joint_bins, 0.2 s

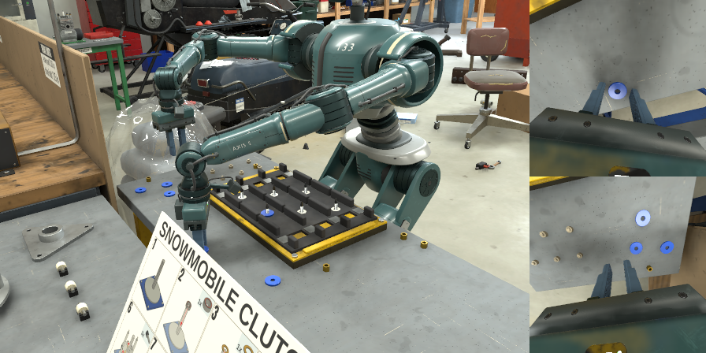R joints 96 45 -102 92 94 -82 -47, 499 -230 100, -1 0 -100, 100 7 -1, 22. L joints 86 13 -109 42 102 -74 -2, 621 159 12, 1 0 -100, 51 86 1, 44. Torso joints 313. Base. Camera 979 1039 585, -48 -78 -40, -84 54 -5

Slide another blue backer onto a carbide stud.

128 128 128 128 128 128 128 51 128 127 128 127 128 128 128 8 128 128 128 128
